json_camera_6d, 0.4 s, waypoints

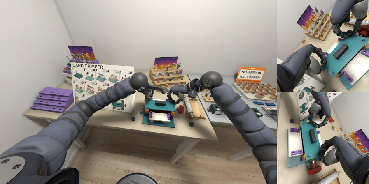R 209 55 551, 1 75 66, -68 -48 55, 16, tips 17 32 124, 24 64 125, 6 63 124, -9 40 62, -21 39 56. L 61 43 565, 1 74 67, -41 61 -68, 20, tips 8 -30 123, 25 -61 124, 8 -68 126, -9 -40 58, -22 -39 53. Base. Camera 522, 0 -74 -67
{"right": {"position": [0.209, 0.055, 0.551], "rotation": [-0.733, 0.456, -0.505, -0.681, -0.484, 0.550], "gripper": 0.016, "thumb": [0.017, 0.032, 0.124], "index": [0.024, 0.064, 0.125], "middle": [0.006, 0.063, 0.124], "ring": [-0.009, 0.040, 0.062], "little": [-0.021, 0.039, 0.056]}, "left": {"position": [0.061, 0.043, 0.565], "rotation": [0.911, 0.269, -0.312, -0.412, 0.611, -0.676], "gripper": 0.020, "thumb": [0.008, -0.030, 0.123], "index": [0.025, -0.061, 0.124], "middle": [0.008, -0.068, 0.126], "ring": [-0.009, -0.040, 0.058], "little": [-0.022, -0.039, 0.053]}, "base": [0.000, 0.000, 0.000]}

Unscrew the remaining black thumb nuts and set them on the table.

{"right": {"position": [0.208, 0.054, 0.552], "rotation": [0.121, 0.664, -0.738, -0.993, 0.085, -0.087], "gripper": 0.002, "thumb": [0.017, 0.036, 0.122], "index": [0.023, 0.061, 0.124], "middle": [0.006, 0.061, 0.124], "ring": [-0.009, 0.040, 0.060], "little": [-0.020, 0.039, 0.054]}, "left": {"position": [0.060, 0.043, 0.567], "rotation": [0.476, 0.587, -0.655, -0.880, 0.318, -0.354], "gripper": 0.033, "thumb": [0.013, -0.022, 0.124], "index": [0.024, -0.070, 0.125], "middle": [0.007, -0.070, 0.125], "ring": [-0.010, -0.040, 0.061], "little": [-0.022, -0.039, 0.055]}, "base": [0.000, 0.000, 0.001]}
